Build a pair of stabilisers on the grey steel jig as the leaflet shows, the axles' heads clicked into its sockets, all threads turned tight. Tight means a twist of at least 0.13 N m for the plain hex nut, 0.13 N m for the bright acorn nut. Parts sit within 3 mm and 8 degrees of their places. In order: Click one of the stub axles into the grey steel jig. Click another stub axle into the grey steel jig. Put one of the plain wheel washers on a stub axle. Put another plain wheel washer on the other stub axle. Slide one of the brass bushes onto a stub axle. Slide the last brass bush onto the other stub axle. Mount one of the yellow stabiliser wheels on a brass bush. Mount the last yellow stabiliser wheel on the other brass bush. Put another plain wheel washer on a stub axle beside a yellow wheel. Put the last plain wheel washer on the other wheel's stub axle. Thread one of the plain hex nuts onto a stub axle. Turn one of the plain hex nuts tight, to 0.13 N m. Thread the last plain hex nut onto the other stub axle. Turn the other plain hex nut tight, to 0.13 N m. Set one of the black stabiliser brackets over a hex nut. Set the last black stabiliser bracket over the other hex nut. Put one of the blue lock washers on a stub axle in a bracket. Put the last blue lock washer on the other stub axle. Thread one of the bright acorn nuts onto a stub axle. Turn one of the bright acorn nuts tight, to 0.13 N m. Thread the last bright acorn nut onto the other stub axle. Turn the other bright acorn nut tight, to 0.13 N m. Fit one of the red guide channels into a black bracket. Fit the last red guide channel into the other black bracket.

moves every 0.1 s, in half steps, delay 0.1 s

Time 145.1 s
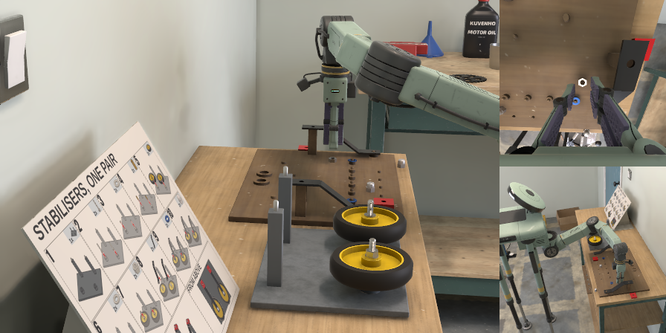C518 R546621686500600500508500600026e560565597

hold
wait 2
R500506500
R501516498502500501500
R501534498
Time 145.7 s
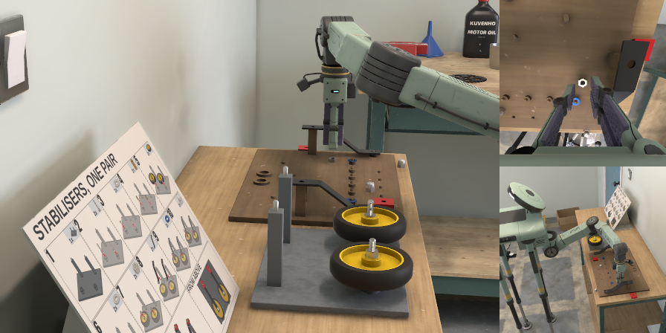C518 R546621686500600500508500600026e560566597

R501544498
R500536500
R500520500500500500482
hold
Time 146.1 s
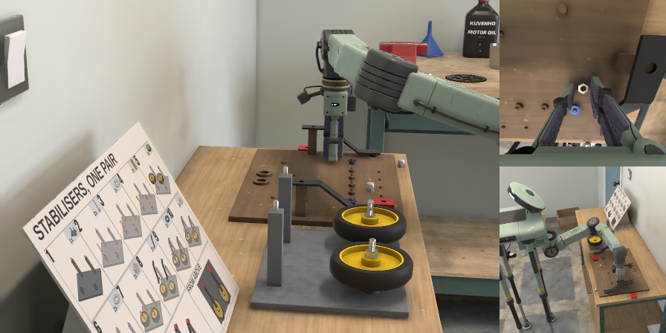C518 R546629686500600500508500600026e559569596

hold
hold
hold
hold
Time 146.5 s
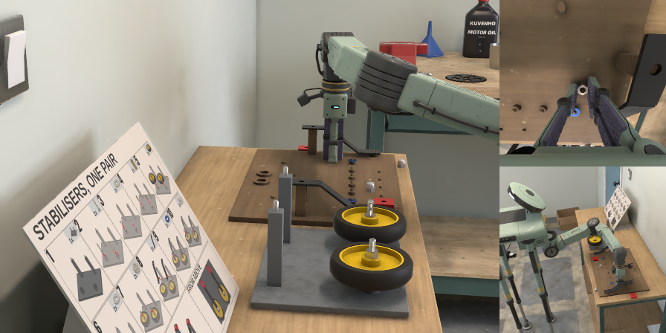C518 R546629686500600500508500600017e559569596

hold
hold
R500498500
R500492500
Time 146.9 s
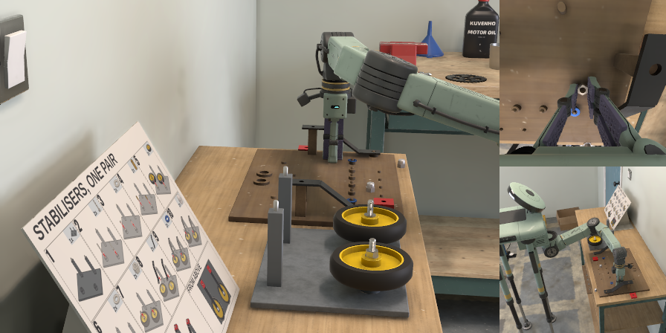C518 R546629686500600500508500600016e559569596

R499480497500498500500
R500460477500488500500
R500444451500474500500e508476456
R499442417500458500500e505492423
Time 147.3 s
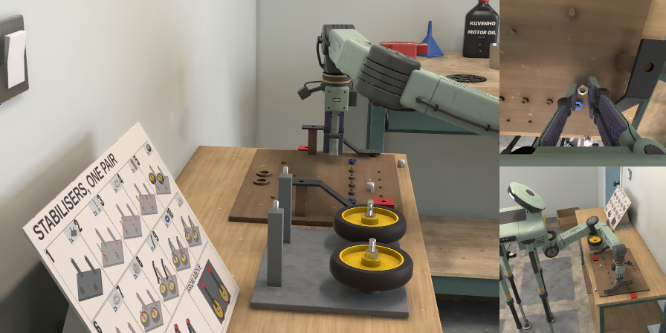C518 R546623683499600501502499600016e560567594

R500446392499444497500e513490402
R501454379499436497500e528476388
R502460377498434499500e532486390
R502466374497432498500e533500392
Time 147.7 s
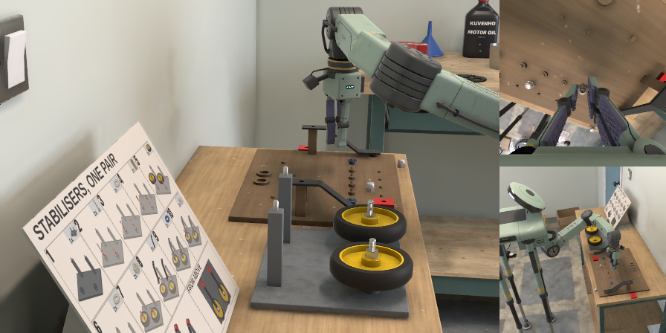C518 R547612660499600501462498593016e564563574

R499470371498432496500e545496392
R500472369499432497500e561486392
R501474372498432499500e571482398
R501478372498432499500
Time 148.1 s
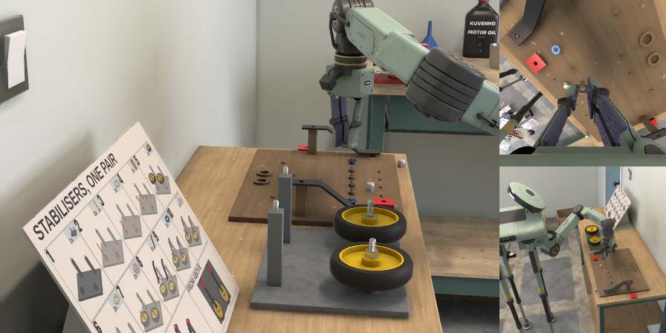C518 R548606633499600501423499563016e574561551

R499478371499430497500
R499480371499430497500
R501484372498432499500e590492429
R500484369498430499500e592496437
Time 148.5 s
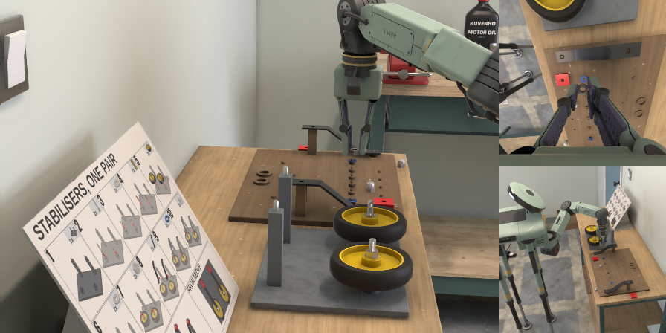C518 R549601606499600501401499517016e593558532

R500486369498430499500
R500492369498432499500
R500496373498434499500
R500506392498442499500e561514469
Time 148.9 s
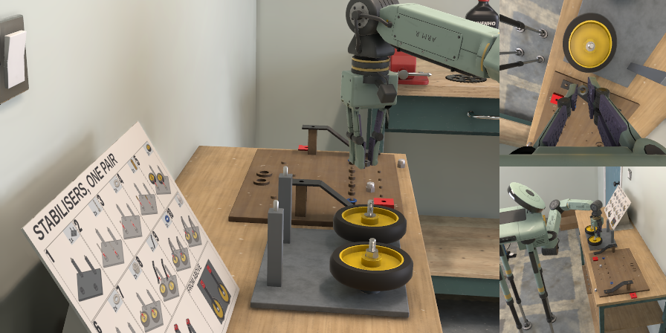C518 R550599578500600500406500467016e614557520

R500516416498454499500e540526473
R499518452500474500500
R499512486
hold
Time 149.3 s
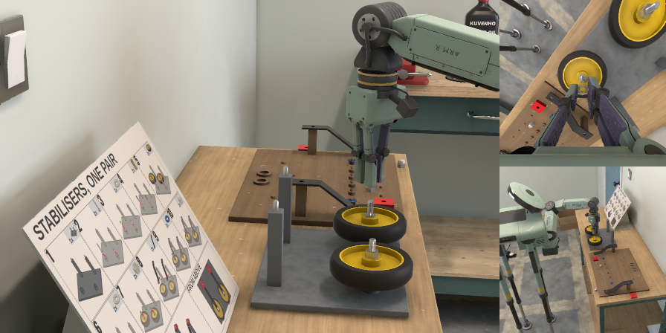C518 R550601563500600501418500442016e624561515

R499502502
hold
hold
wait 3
R502514501
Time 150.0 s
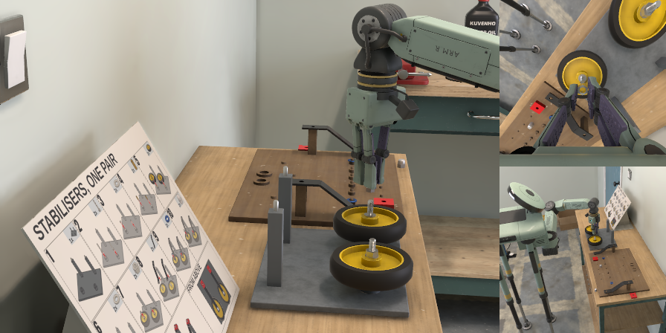C518 R550602563500600500418500443016e624561515

R502528501498500499500
R500532500
R500528500
R500520500
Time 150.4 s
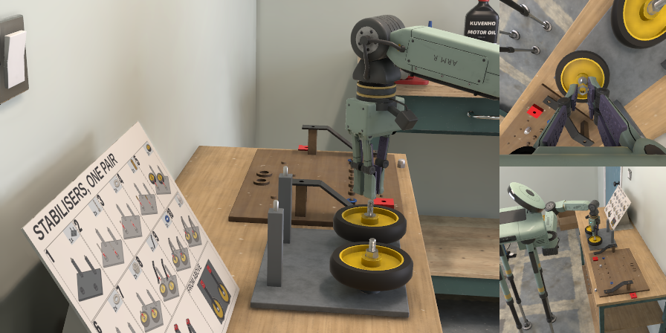C518 R550607564500600499418500443016e624562514

R500514500
hold
hold
R501500498
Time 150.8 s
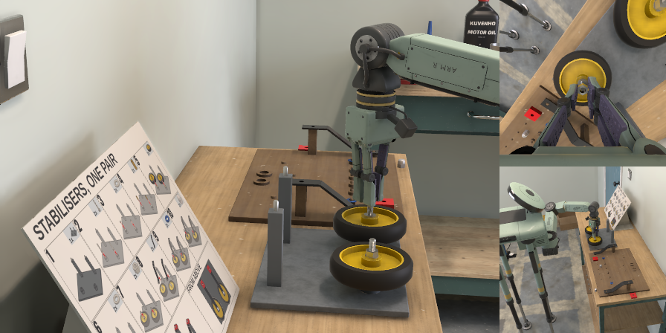C518 R550610564500600500418500443016e624563514

hold
hold
hold
R500512500
R500522500
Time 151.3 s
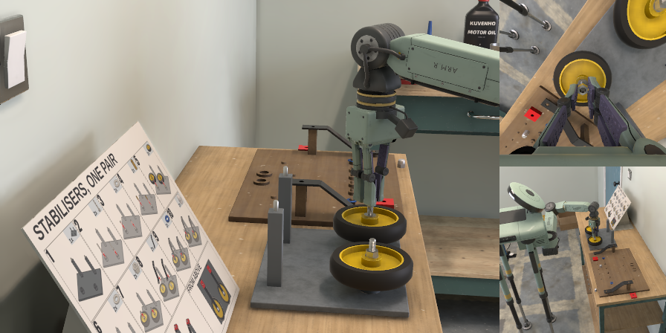C518 R550610563500600500418500443016e624563514

R500520500
R499512502
R500508500
R500508500
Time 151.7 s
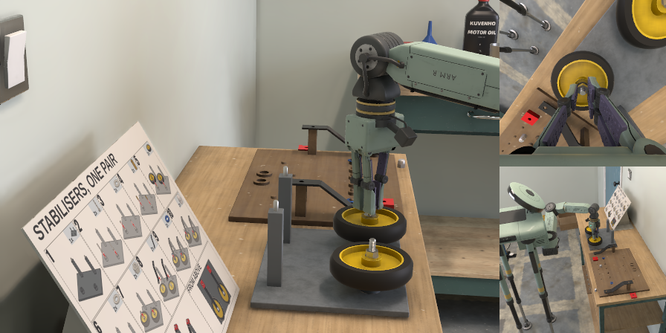C518 R550613564500600499418500443016e624565513

hold
hold
R500504500500546500500
R500504500500594500500e481546489
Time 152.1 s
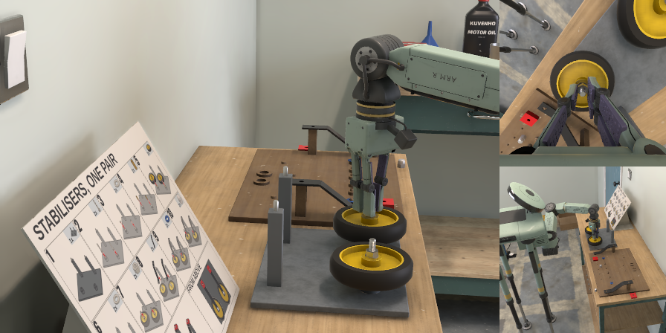C518 R550614564500600499418500443016e624565513

R500504500501614498500
R500504500500614500500e495516497
R500504500500614500500e500502500
R500504500500616500500e502498501
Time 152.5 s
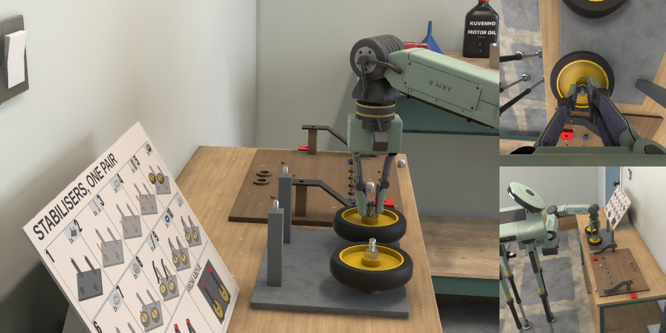C518 R550614563500600500401500513016e622572511

R500504500500616500500e498506499
R500504500500612500500e500500500
R500504500500616500500e498504499
R500504500500614500500e503500499
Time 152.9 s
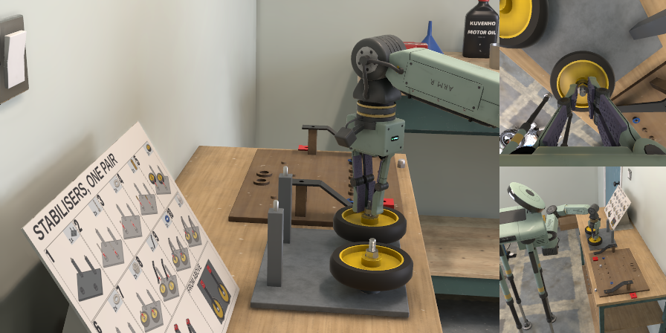C518 R550614564500600500443500582016e622572511

R500504500500614500500e500504500
R500504500500614500500e500502500
R500504500500616500500e498504499
R500504500500616500500e500498500
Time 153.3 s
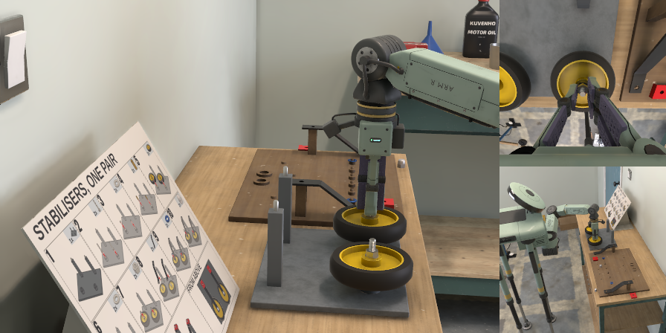C518 R550614563500600500522500598016e622572511

R500504500500616500500e498506499
R500504500500616500500e500502500
R500504500500616500500e497504501
R500504500500616500500e503498499
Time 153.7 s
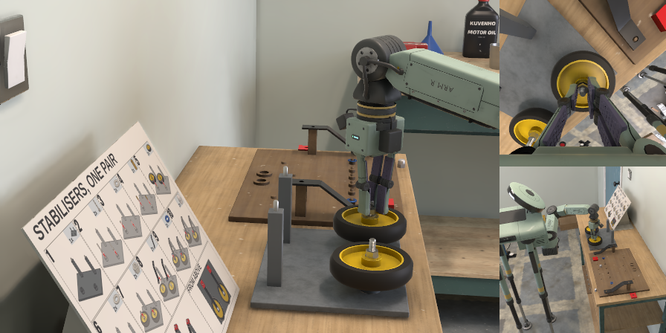C518 R550614563500600500587500549016e622572511

R500502500500614500500e498504499
R500502500500612500500e500500500
R500502500500614500500e497502501
R500502500500614500500e500500500
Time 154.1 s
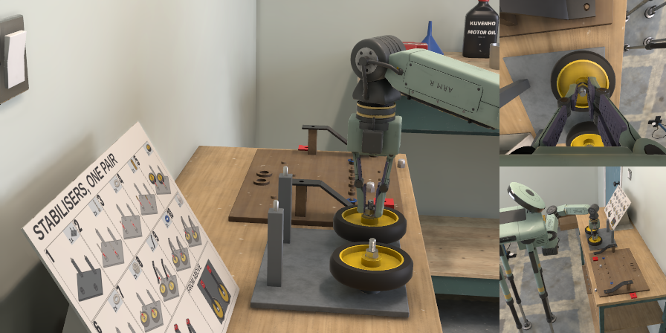C518 R550614563500600500595500468016e622573511

R500502500500614500500e503490502
R500502500500612500500e502496501
R500502500500614500500e500498500
R500502500500612500500e498504499
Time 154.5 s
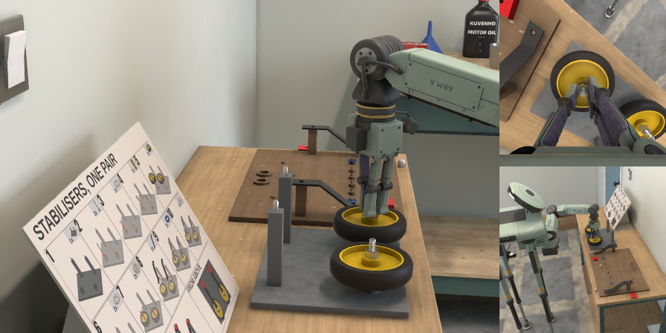C518 R550614563500600500539500408016e622572511

R500502500500616500500
R500502500500606500510e487534494
R500502500500568500508
hold
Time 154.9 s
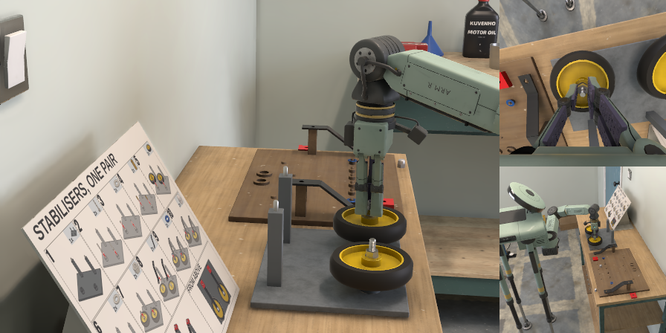C518 R550615563500600500461500408018e620575511

R501500503500504500500
R499500502500492500500
R500498500500456500500
R500496500500414500500
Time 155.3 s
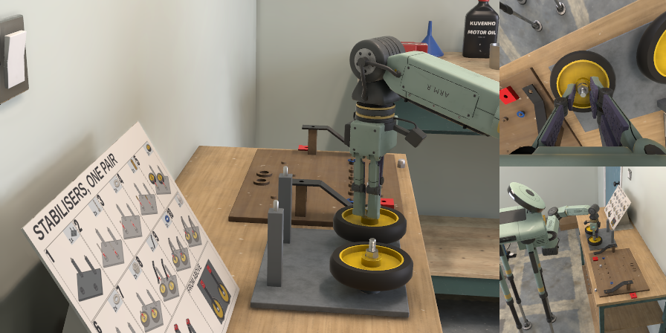C518 R550615564500600500452500412024e620577510

R500498500500394500500
R500498500500390500500e522450511
R501500498500388500500
R500498500500388500500
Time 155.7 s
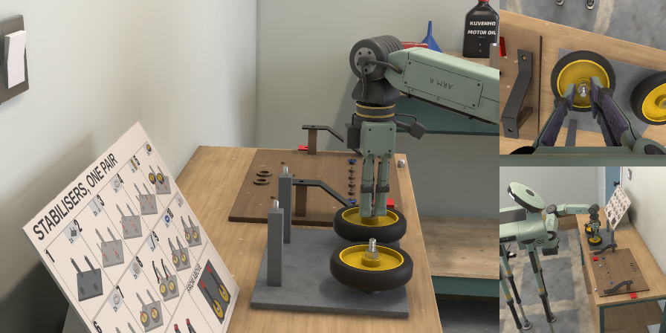C518 R550614564500600500519500402024e623568512

R500500500502392501500e508486502
R500500500502392501500e505498499
R500500500500392500500e501504498
R500500500500392500500e498506499
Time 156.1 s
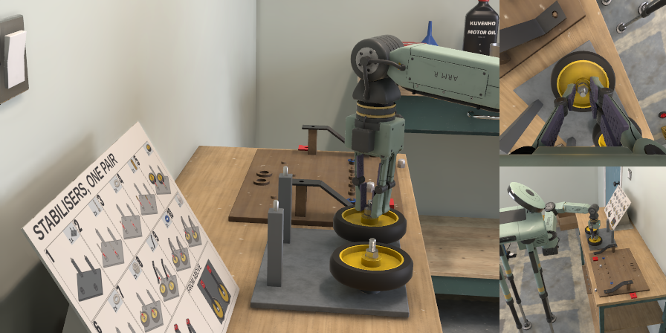C518 R550614564500600501585500447024e625563513

R500500500500392500500e501502498
R500500500500390500500e500500500
R500500500500390500500e502496501
R500500500500390500500e499506497
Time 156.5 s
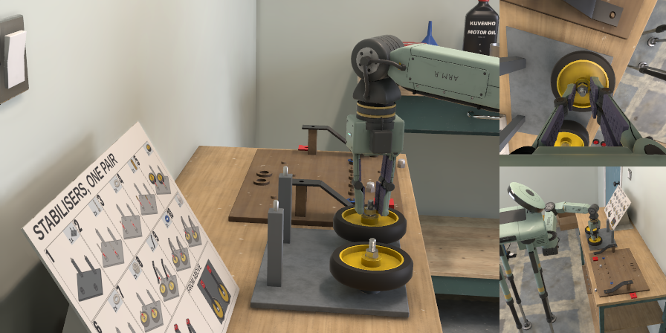C518 R550614564500600500597500523024e625563513

R500500500500392500500e498504499
R500500500500390500500e497506498
R500500500500390500500e502496501
R500500500500390500500e500498500
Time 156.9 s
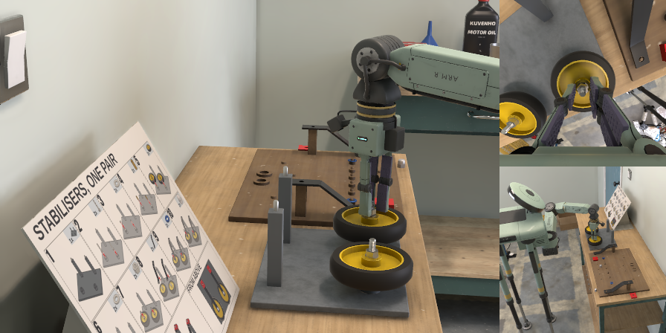C518 R550614563500600500550500587024e625564513

R500500500500392500500e502492504
R500500500500394500500e499498502
R500500500500390500500e499506497
R500500500500390500500e498502499
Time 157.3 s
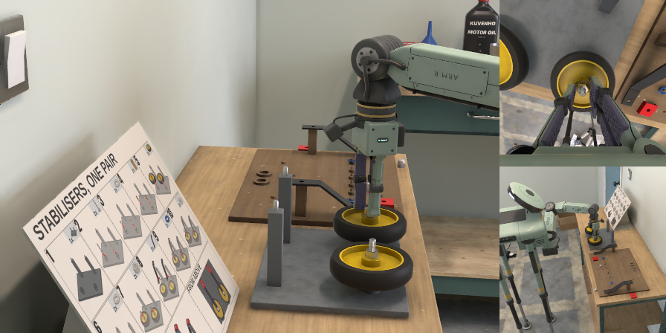C518 R550614563500600499473500596024e625563514

R500500500500388500500e499498502
R500500500500390500500e502496501
R500500500500390500500e497506498
R500500500500398500483e500498500
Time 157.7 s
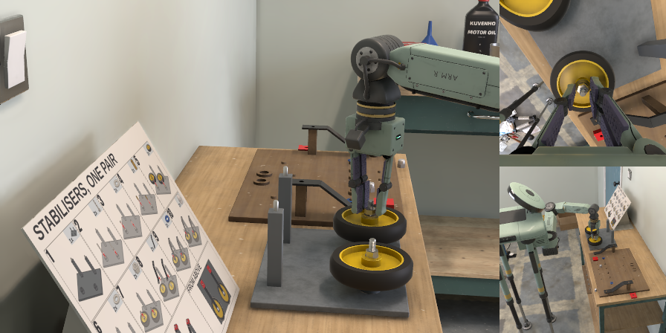C518 R550614564500600500412500547024e625563514

R499500502500436500500
R500500500500474500500
hold
hold
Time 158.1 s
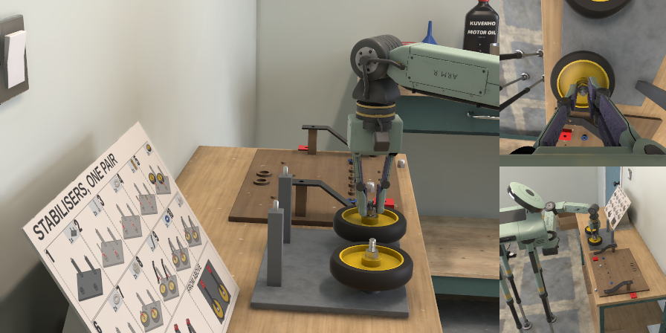C518 R551614564500600499400500499017e625562514

hold
hold
hold
R500500500500544500500
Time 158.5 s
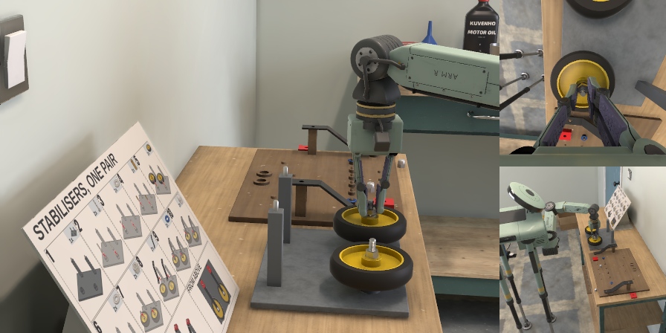C518 R551614564500600500400500500016e625562514

R500500500500590500500
R500500500500610500500
R500500500500610500500
R499500502500610500500e491522495
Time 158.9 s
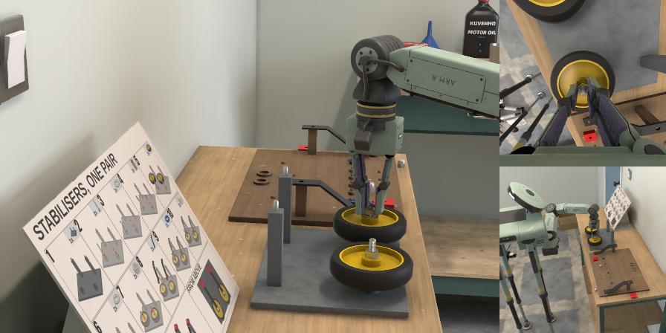C518 R551614563500600499413500549016e623568512

R499500502500610500500e495514497
R499500502500608500500e502496501
R499500502500610500500e501504498
R499500502500610500500e503498499
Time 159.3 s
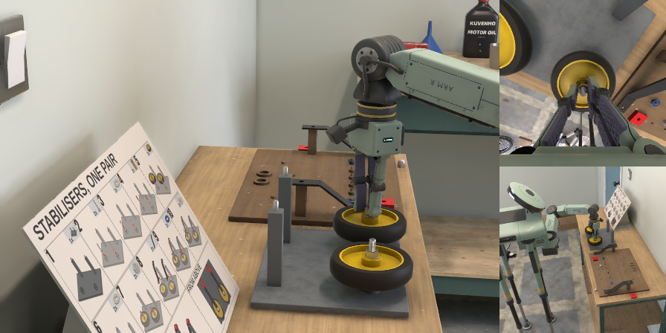C518 R551614563500600499474501597016e622572511

R499500502500608500500e498504499
R499500502500612500500e501502498
R499500502500610500500e498504499
R501500503500608500500e503498499
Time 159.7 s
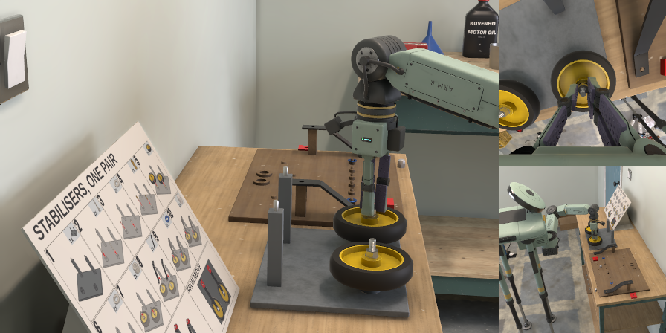C518 R550614563499600500553501585016e622572511

R501500503500610500500e500500500
R501500503500608500500e502496501
R501500503501610498500e500500500
R502500501501610498500e502496501
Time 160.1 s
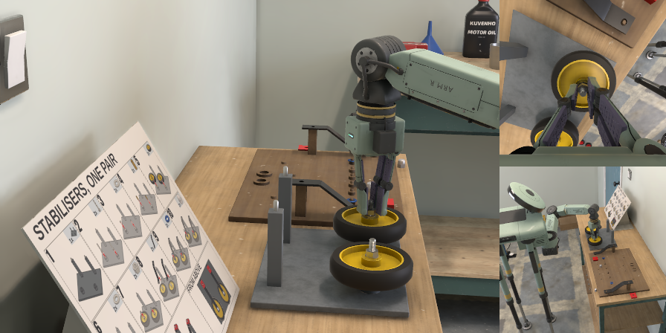C518 R550615563500600500598500521016e622572511

R502500501500610500500e500500500
R502500501500610500500e500498500
R502500501500608500500e497500501
R502500501500608500500e502496501
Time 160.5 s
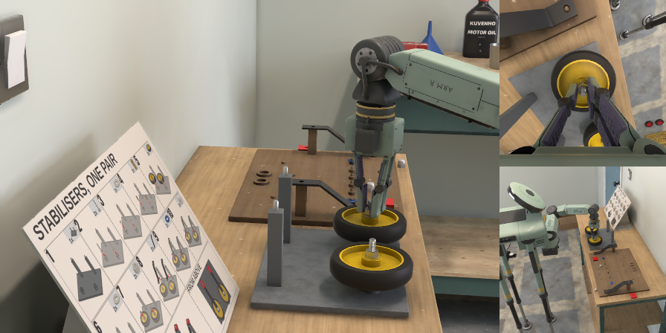C518 R550615563500600500583500444016e622572511

R502500501500610500500e499498502
R502500501500610500500e499498502
R502500501500612500500e500500500
R500500500500610500500
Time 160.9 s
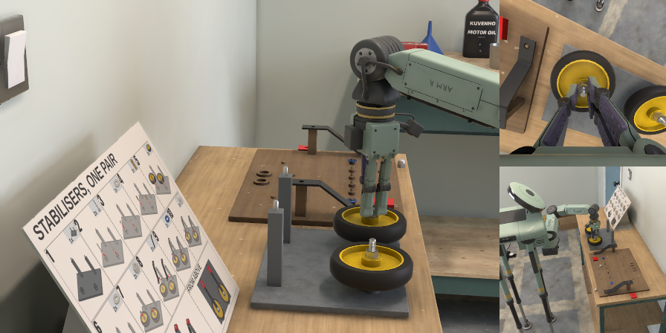C518 R550615564500600500517500402016e622572511

R500500500500604500510
R501500498500566500508
hold
hold
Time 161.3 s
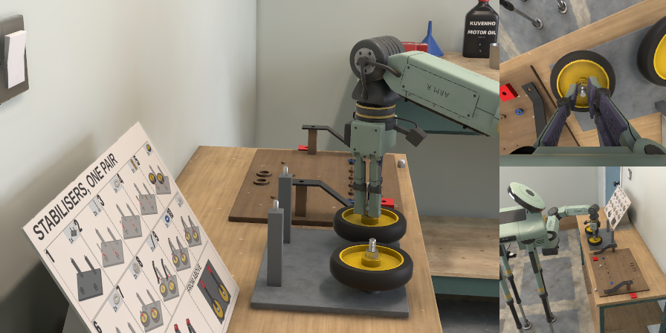C518 R550615564500600500452500413020e620577510

R499500502500492500500
R499500502500456500500e507476504
R500500500500416500500
R501500498500394500500
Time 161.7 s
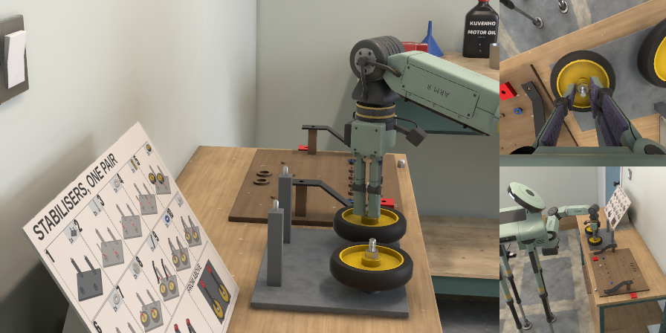C518 R550615564500600500462500407024e620575511

R500500500500390500500
R500500500500390500500e520450512
R500500500500392500500
R500500500502390501500e510484504
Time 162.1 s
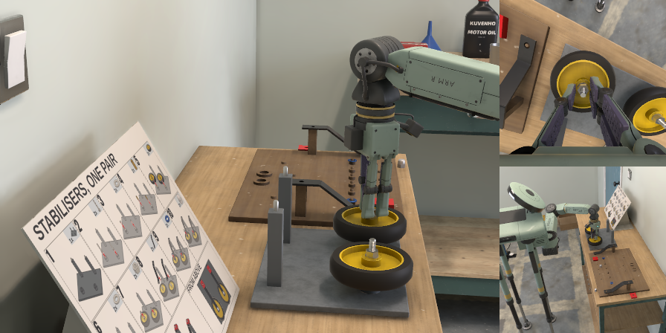C518 R550615564500600500538500408024e624566513

R500498500502392501500e500512496
R500500500500390500500e499506497
R500500500500390500500e500500500
R500500500500392500500e502496501
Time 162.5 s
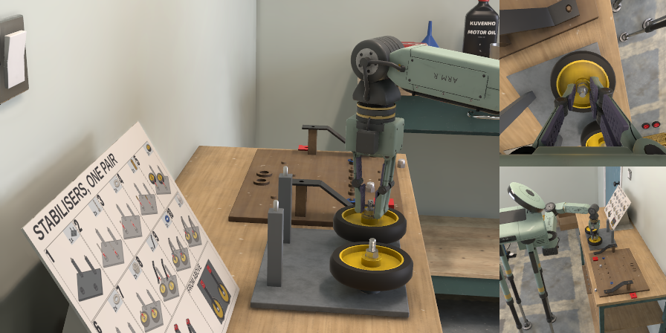C518 R550615564500600500594500465024e625564513

R500500500500390500500e503500499
R500500500500392500500e502496501
R500500500500392500500e499506497
R500500500500388500500e502496501
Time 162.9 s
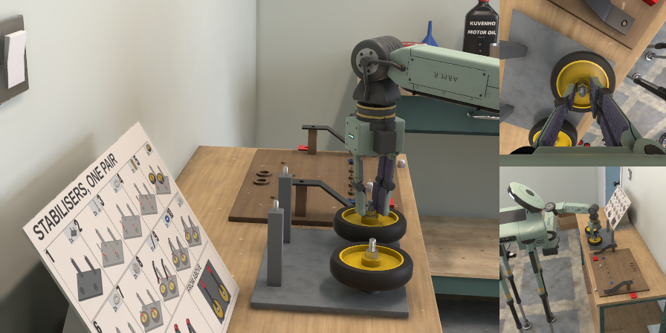C518 R550615564500600500591500542024e625563513

R500500500500390500500e500502500
R500498500500392500500e500500500
R500500500500390500500e498504499
R500500500500390500500e502494501
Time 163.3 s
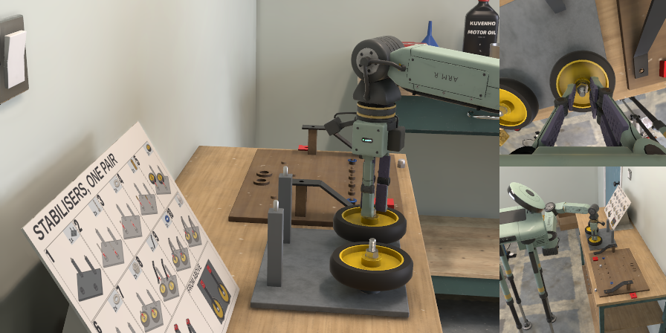C518 R551615564500600500532500595024e625564513

R500500500500392500500e500500500
R500500500500388500500e497506498
R500500500500390500500e498502499
R500500500500390500500e500498500
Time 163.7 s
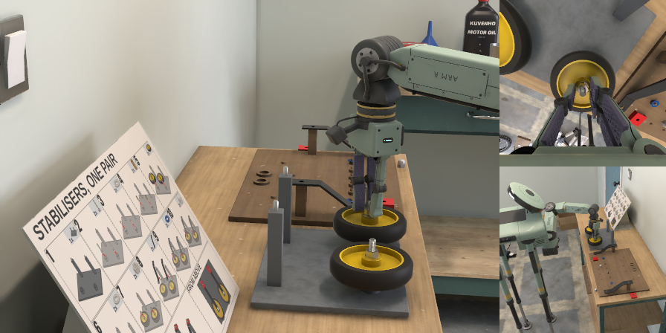C518 R551615564500600500454500589024e625564513

R500500500500392500500e501496503
R500500500500390500500e496506500
R500500500500398500484e500500500
R500500500500434500500
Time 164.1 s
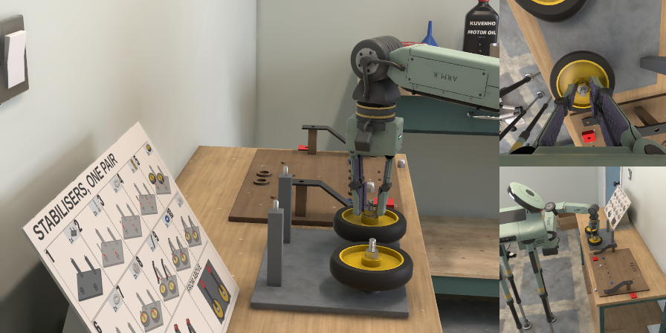C518 R550615564500600500404500529024e625564513

R500500500500476500500
hold
R500500500500500500500
hold
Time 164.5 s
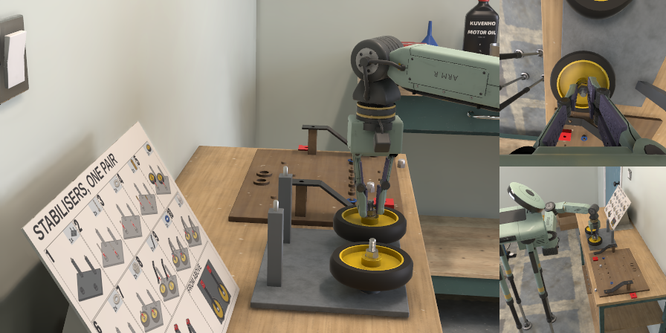C518 R551615564500600500400500499016e625563514

hold
hold
R497500501500544500500
R497500501500590500500
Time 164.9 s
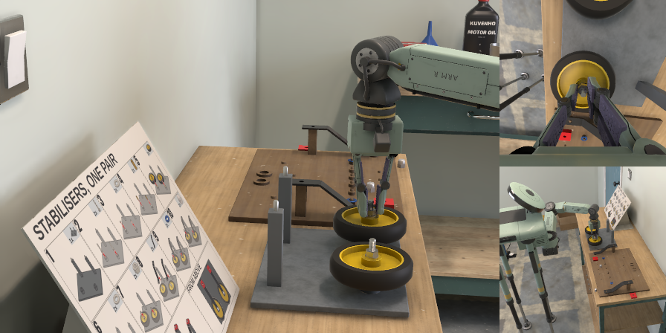C518 R551615564500600499400500503016e625563514

R497500501500608500500
R499500502502612501500
R499500502502610501500e494522494
R499500502500610500500
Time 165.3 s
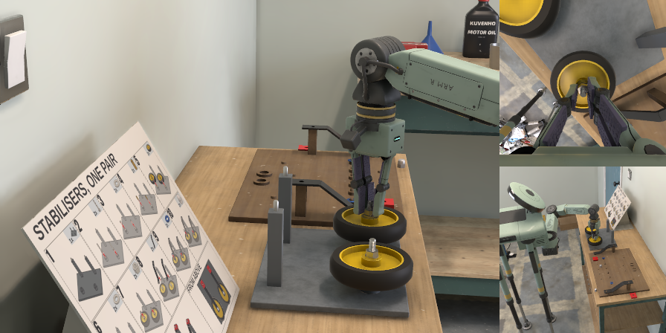C518 R551615563500600500431500573016e622571511

R499500502500610500500e503498499
R499500502502610501500e503500499
R499500502502610501500e504494500
R499500502500608500500e498504499
